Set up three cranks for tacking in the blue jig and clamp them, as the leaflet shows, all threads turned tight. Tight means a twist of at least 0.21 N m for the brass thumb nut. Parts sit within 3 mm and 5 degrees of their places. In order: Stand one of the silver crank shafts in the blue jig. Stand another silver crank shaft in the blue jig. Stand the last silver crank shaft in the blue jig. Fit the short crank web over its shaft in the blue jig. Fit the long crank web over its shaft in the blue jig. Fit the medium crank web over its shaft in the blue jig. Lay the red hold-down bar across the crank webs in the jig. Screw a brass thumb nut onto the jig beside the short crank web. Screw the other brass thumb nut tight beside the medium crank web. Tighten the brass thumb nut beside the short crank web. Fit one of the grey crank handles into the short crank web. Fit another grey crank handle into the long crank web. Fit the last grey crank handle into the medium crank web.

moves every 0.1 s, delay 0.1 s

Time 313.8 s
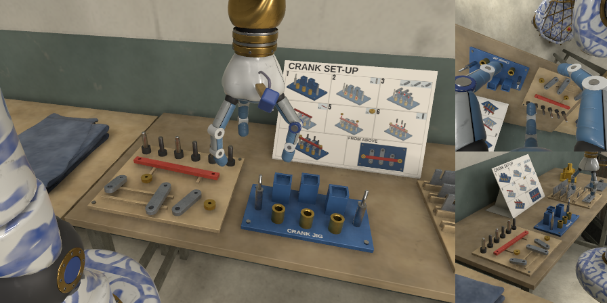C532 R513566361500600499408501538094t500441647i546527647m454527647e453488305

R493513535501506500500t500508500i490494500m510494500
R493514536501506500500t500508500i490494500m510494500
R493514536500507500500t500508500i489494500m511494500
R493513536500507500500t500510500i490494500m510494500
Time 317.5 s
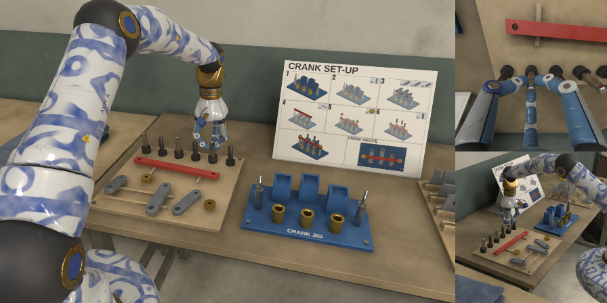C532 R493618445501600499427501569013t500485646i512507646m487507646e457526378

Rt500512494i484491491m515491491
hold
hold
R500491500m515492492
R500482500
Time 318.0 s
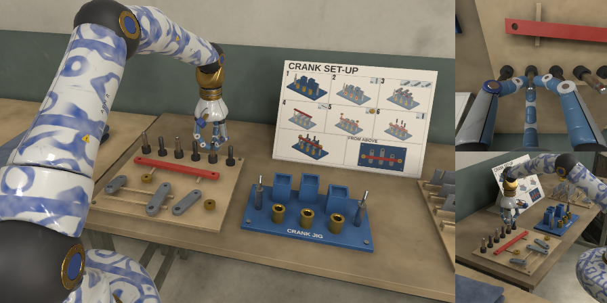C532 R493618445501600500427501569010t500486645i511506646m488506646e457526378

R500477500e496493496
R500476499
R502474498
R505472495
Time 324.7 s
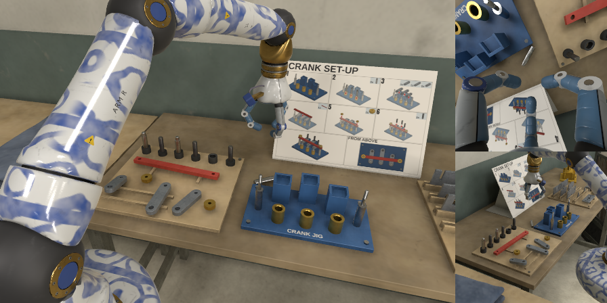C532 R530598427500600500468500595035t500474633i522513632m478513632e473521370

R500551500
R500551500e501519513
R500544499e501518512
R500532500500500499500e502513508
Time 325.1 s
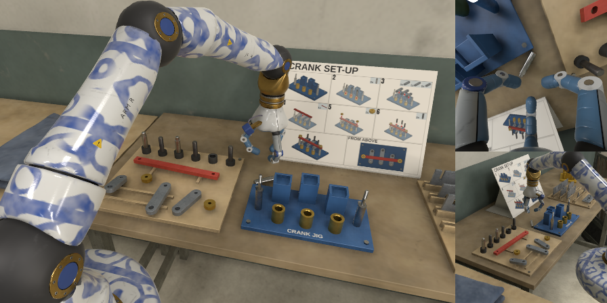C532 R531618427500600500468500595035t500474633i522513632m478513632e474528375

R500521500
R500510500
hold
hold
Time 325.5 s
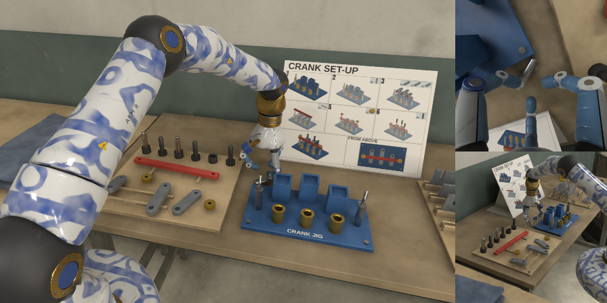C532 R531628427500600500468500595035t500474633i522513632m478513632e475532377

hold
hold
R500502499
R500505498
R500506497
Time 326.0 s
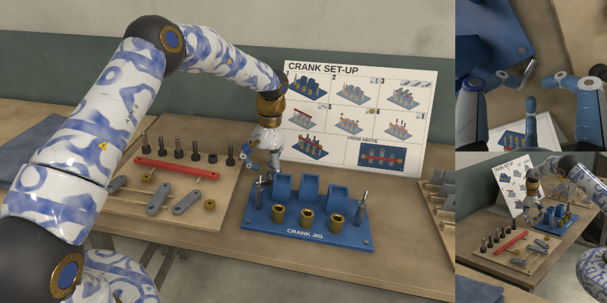C532 R531629426500600500468500595035t500474633i522513632m478513632e475532377

R499506497
R499505498
R500505500
R500506502
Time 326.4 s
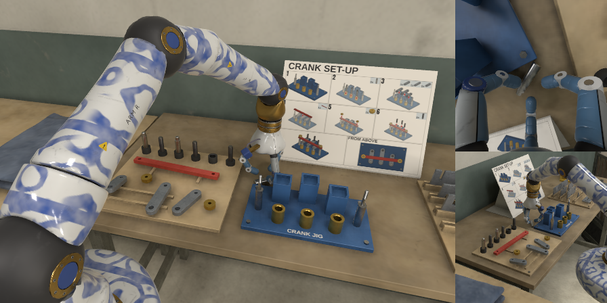C532 R530631426500600500468500595035t500474633i522513632m478513632e475532377

R499505503
R499505502
R499505500
R500504500
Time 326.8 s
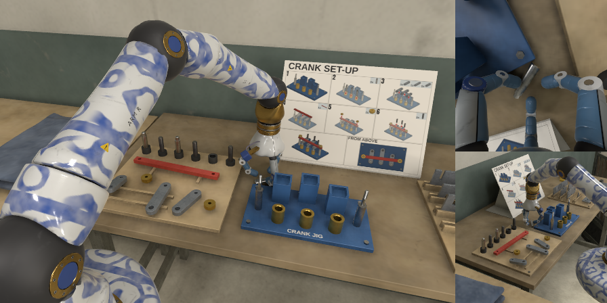C532 R530634426500600500468500595035t500474633i522513632m478513632e475534378

R500501500
hold
hold
hold
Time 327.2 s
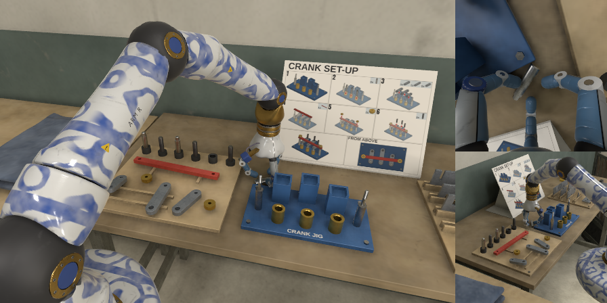C532 R530634426500600500468500595035t500474633i522513632m478513632e475534378

R500500500
R500501500
R500502500
R500503500
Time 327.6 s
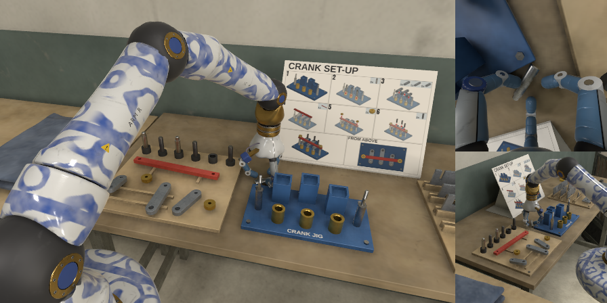C532 R530635426500600500468500595035t500474633i522513632m478513632e475534378

R500500500t500499500
hold
hold
hold
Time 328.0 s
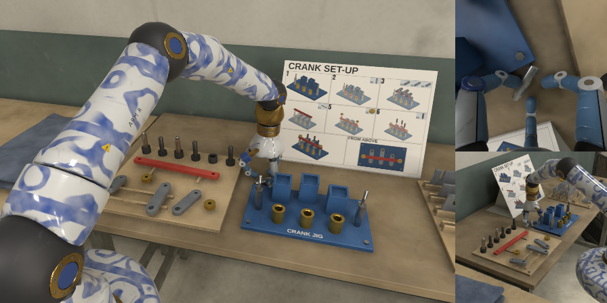C532 R530635426500600500468500595036t500474633i522513632m478513632e475534378

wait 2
Rt500501500i499499500m501500500
Rt500505500i496497500m504498500
hold
Rt500499500i496498500m504498500
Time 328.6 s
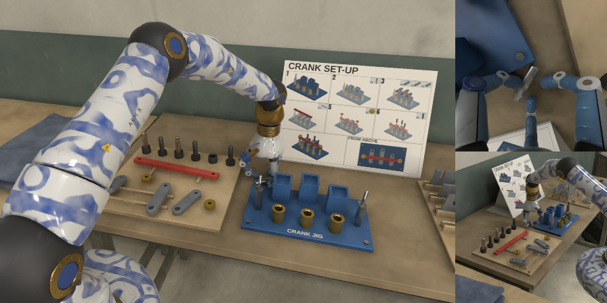C532 R530635426500600500468500595031t500477632i520512632m480512632e475534378

Ri496498500m504498500
Ri500501500m504497500
Ri501501500m504497500
Rm504497500
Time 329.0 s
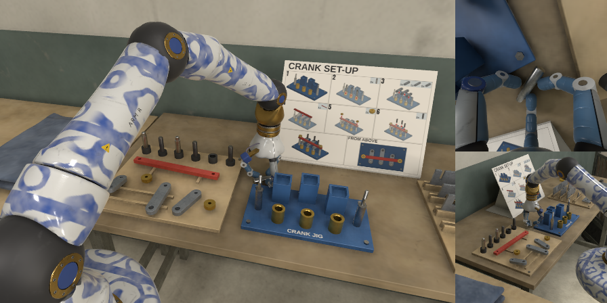C532 R530635426500600500468500595027t500475632i517510633m484509632e475534378

Ri501500500m504497500
Rm504497500
Rm504498500
Rm504498500
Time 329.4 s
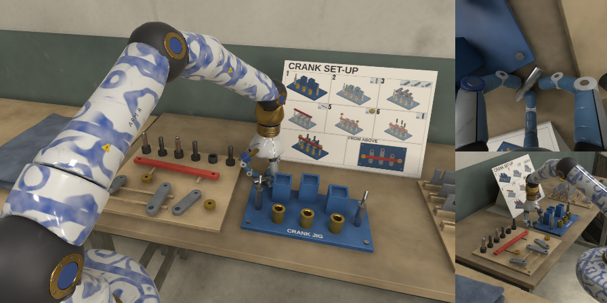C532 R530635426500600500468500595024t500474632i519511633m489506633e476534378

Rm505498500
Rm504497500
Rm505497500
Rt500504499i497498499m502499498
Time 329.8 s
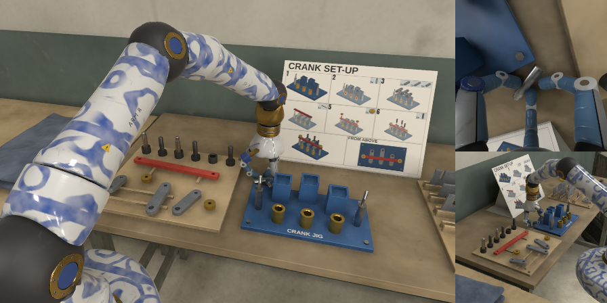C532 R530635426500600500468500595020t500474632i519511633m494504633e476534378

Rt500507498i494497497m503498496
Rm503498496
Ri496498498m503496497
R500500500t500504499
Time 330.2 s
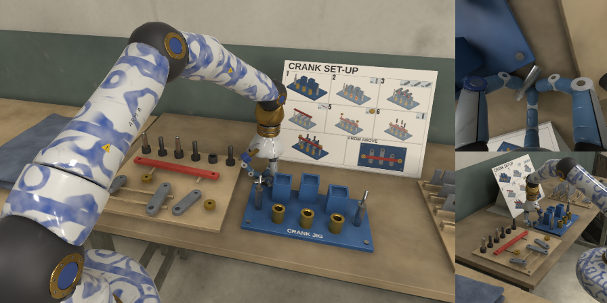C532 R530635426500600500468500595014t500478632i514508630m496505631e476534378

R500501500t500505499
hold
hold
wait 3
R500497500
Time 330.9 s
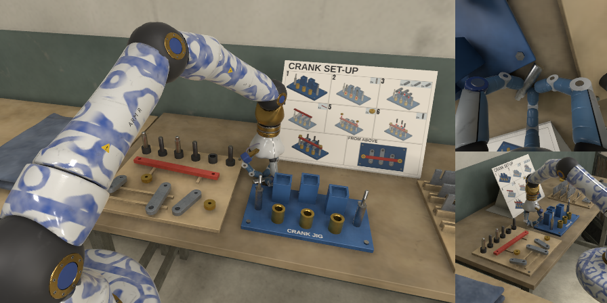C532 R530635426501600500468500595012t500479633i512507630m497506632e476535378

R500494500
R500491500
R500490500
R500490500
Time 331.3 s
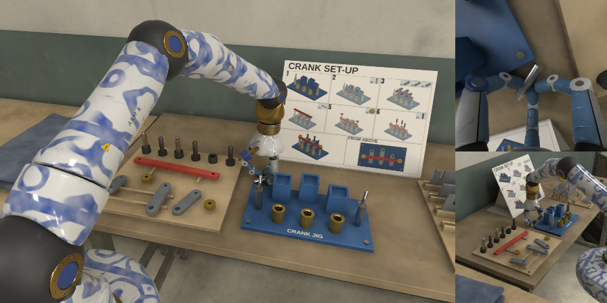C532 R530633426500600500468500595012t500479633i512507630m496506632e475533378

R500491500
R499494500
hold
R500499500
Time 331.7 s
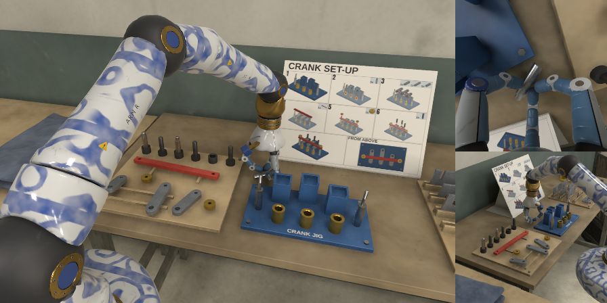C532 R530629426500600500468500595012t500479633i512507630m497506632e475532377

hold
R499498500
R493491500500503501500
R485483501500509501500
R478486502500518500500
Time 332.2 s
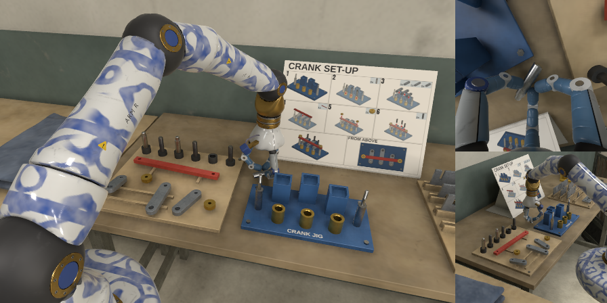C532 R529628426500600500470500595012t500479633i512507630m497506632e474531377

R472493503499526500500
R470499504499530500500
R471503504499528500500
R478509502500519500500
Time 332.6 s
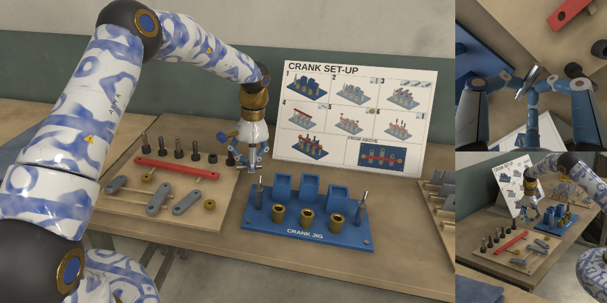C532 R518624427500600500504500600012t500479633i512507630m497506632e465526377

R488512501500510500500
R495508501
hold
hold
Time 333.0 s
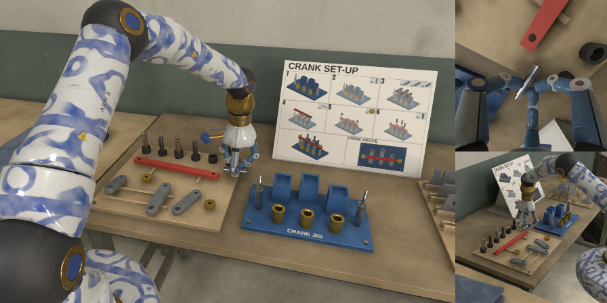C532 R511628428500600500523500597012t500479633i512507630m497506632e460526378

R500499499500500500500
hold
R500500500
R501501500
R501502500500501500500
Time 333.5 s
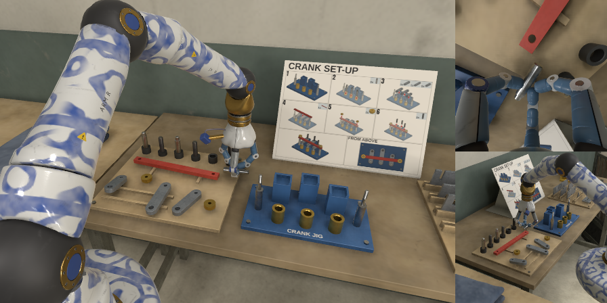C532 R511628428500600500523500597012t500479633i512507630m497506632e460526378

R500502501e497504503
R500502501
R500503500
R500504499
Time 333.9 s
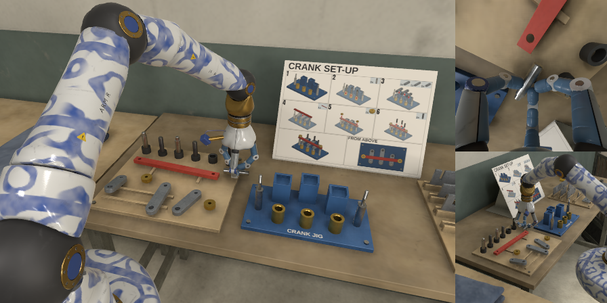C532 R511629428500600500523500597012t500479633i512507630m497506632e459528379

R500504500
R500504500
R500504500
R500503500
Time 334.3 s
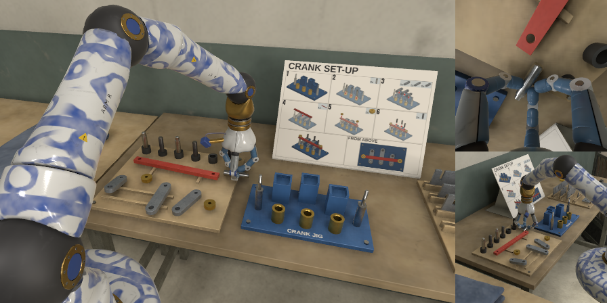C532 R512631428500600500523500597012t500479633i512507630m497506632e460529379

R500499500
hold
hold
hold
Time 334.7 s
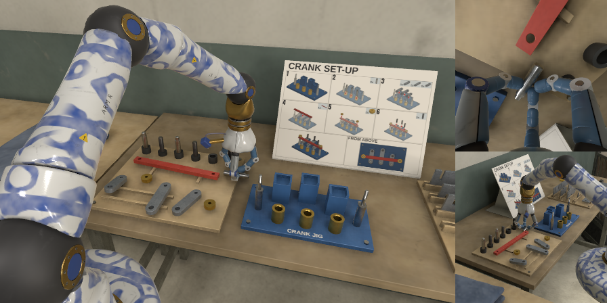C532 R512631428500600500523500597012t500479633i512507630m497506632e460529379

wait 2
Rm502496498
Rt500501498i502501501m497498499
Rt500498500i507504502m488504500
Rt500495501i510505503m482507501
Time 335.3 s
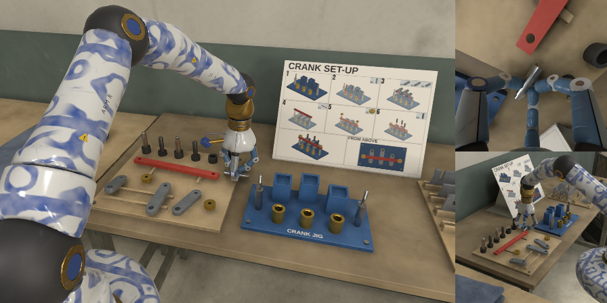C532 R512631428500600500523500597014t500479633i513508630m495506632e460529379

R500500499t500495500m483507501
Rm490505501
R500500500t500499499m496502500
Ri501501500
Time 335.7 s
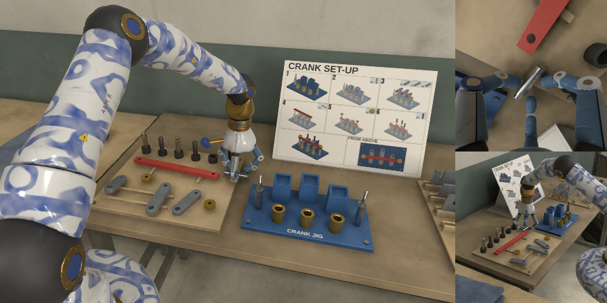C532 R512631428500600500523500597035t500474633i522512633m478513633e460529379

hold
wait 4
R500495500
R500490500
R500485500
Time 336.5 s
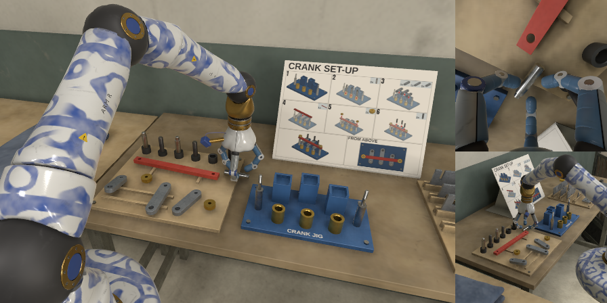C532 R512630428500600500523500597036t500474632i523513633m478513633e460528379

R500482500
R500477500
R500476500
R500484500
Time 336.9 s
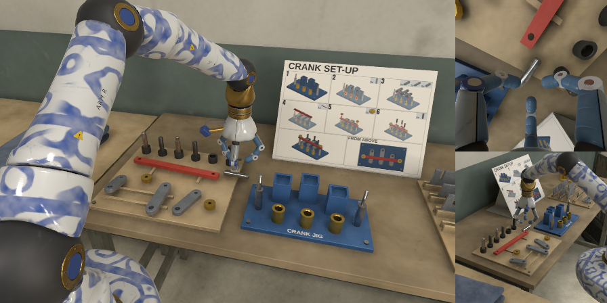C532 R512622428500600500523500597036t500474632i523513633m478513633e459525377

R501494500
hold
hold
hold
Rt500494506i506503506m494503506
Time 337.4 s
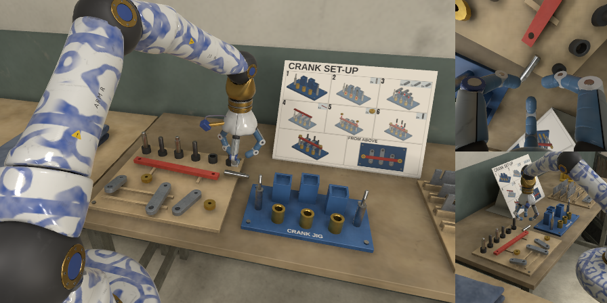C532 R512619428500600500523500597036t500474632i523513633m478513633e459523376

Rt500477514i520512514m479512514
Rt500461515i533519515m467519515
Rt500454507i537522508m463522508
Rm474515501
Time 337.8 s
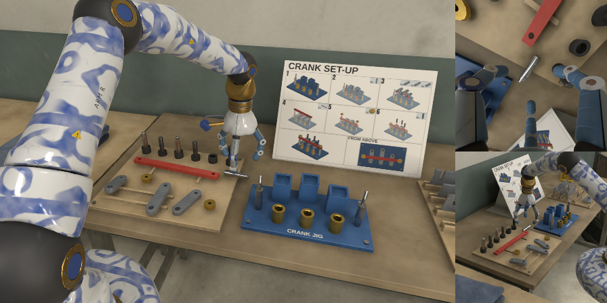C532 R512619428500600500523500597096t500443648i548528648m452528648e459523376

Rt500483498i517510498m483510498
hold
Rm496502499
R500500500500501500500t500505500i498499500m502499500
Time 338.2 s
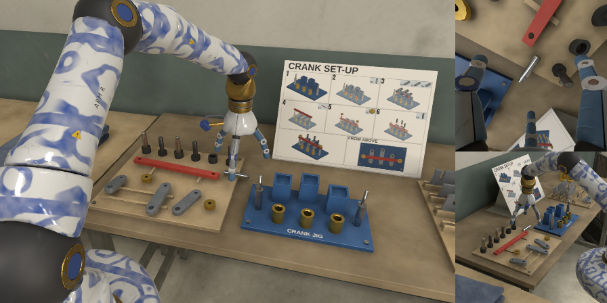C532 R512619428500600500523500597142t500418647i571541647m429541647e459523376

R500499500501504502500t500513500i493496500m507496500
R501498499501508504500i490494499m509494499
R502498499501510504500t500509499i492495499m509495499
R501498499501511504500t500506499i492495499m509495499
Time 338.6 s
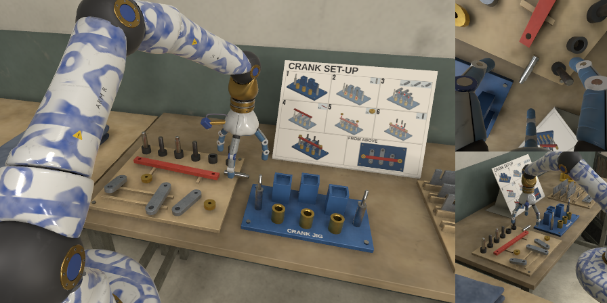C532 R512618428496600501531500595126t500430647i562536647m438536647e460523375

R501498499501511505500t500505500i490494500m510494500
R502498499501511505500t500504500i490494500m511494500
R501498500501510505500t500505500i490494500m511494500
R501498500501510505500t500507500i490494500m510494500
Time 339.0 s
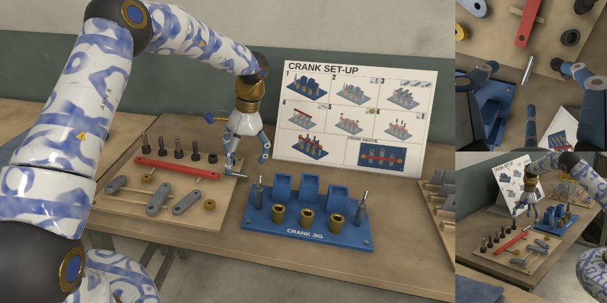C532 R512618428490599503546502589104t500437647i551529647m450529647e463523375

R501498499501511506500t500508500i490494500m510494500
R501499499500511506500t500508500i490494500m510494500
R501498499500511505500t500508500i490494500m510494500
R501498499500510505500t500508500i490495500m510494500
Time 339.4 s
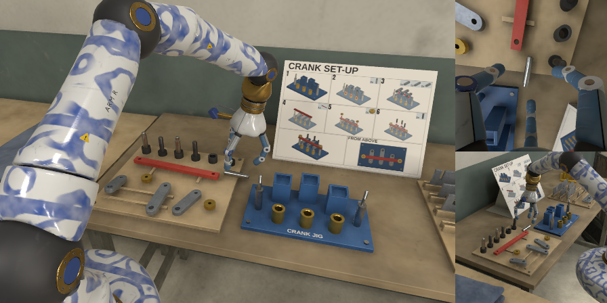C532 R513617428482598506560506580078t500447647i539522647m462522647e466524375

R502498499500510506500t500509500i489494500m510494500
R502498499500510506500t500512500i489494500m510494500e506505502
R501498500500510506500t500512500i491495500m506497500
R500498500499510506500t500512500i495497500m504498500
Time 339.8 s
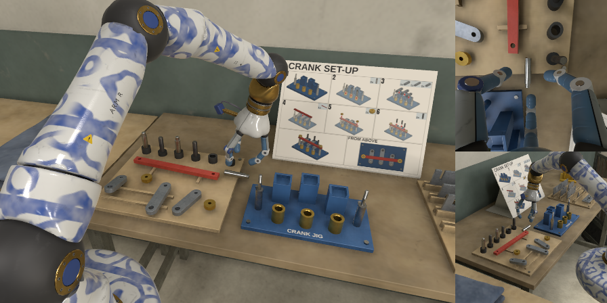C532 R513616427475596508570512570052t500459647i526515647m474515647e469525375

R502499499499511506500t500512500i497498500m503498500
R502499499499511506500t500502499i497498499m503498499
R501498499498510506500t500504498i492496497m509495497
R501498499498510506500t500504500i499500500m501499500
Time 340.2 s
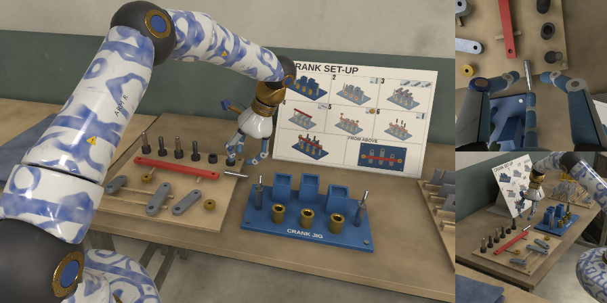C532 R513616427468594511579520558038t500469646i521512646m478513646e472527375

R502498499498510506500t500503500i498499500m501499500
R502498499498510506500t500505499i496498499m503498499
R501498499498510506500t500501501i503501501m498501501
R501499499498510506500t500501501i504502501
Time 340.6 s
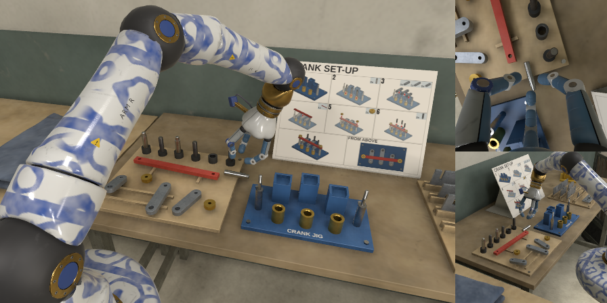C532 R514615427462592513585529545028t500475645i517510645m481510645e475528375

R501498499498509507500
R501498500498509507500
R501498500498509507500
R501498499497510506500
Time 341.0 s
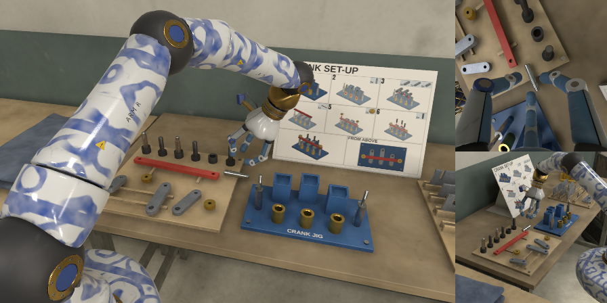C532 R514614427455588516587539531034t500475647i522512646m478512647e478530374

R502498499497510506500
R501499499497509507500
R501499499497509507500
R502498499496509507500
